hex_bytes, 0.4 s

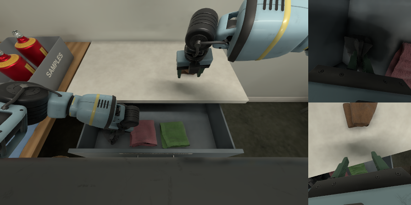R 147 353 362, 13 96 25, 99 -13 -4, 69. L -211 609 201, -55 83 -2, 83 55 1, 16. Base. Head 0 58. Camera 1247, 0 85 53, 100 0 0

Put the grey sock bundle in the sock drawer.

8008008008008008005F280284B7C25D1817812A0C800800800800800
